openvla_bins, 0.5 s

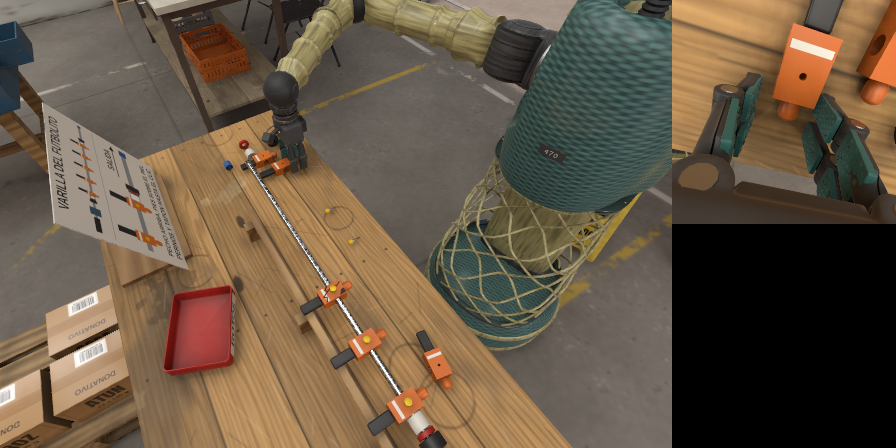R -125 -192 1051, 5 60 80, -51 -67 54, 50. Base. Camera 734, -4 -61 -79

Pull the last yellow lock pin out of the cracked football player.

137 118 82 119 119 134 81 128 128 128
